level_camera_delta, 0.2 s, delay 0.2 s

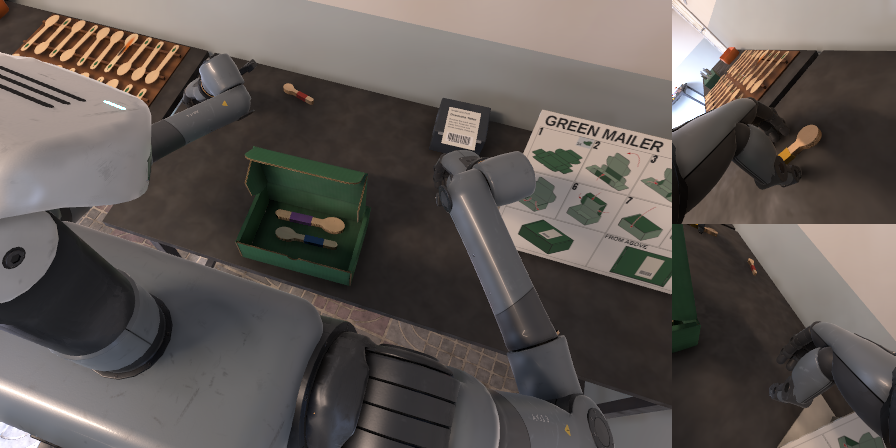R 224 746 472, 0 100 0, -16 0 99, 30, tips 16 23 124, 26 70 125, 6 70 125, -15 70 121. L -311 863 790, 1 100 0, 80 0 -61, 49, tips 17 -14 123, 26 -79 124, 6 -79 124, -15 -79 121. Base. Camera 1659, 0 88 47, 100 0 0

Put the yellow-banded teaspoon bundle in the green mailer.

R500500501500500500501t501499500i500500500m500500500r500500500 L500502500500500500489t500494500i499506501m500506500r500506500
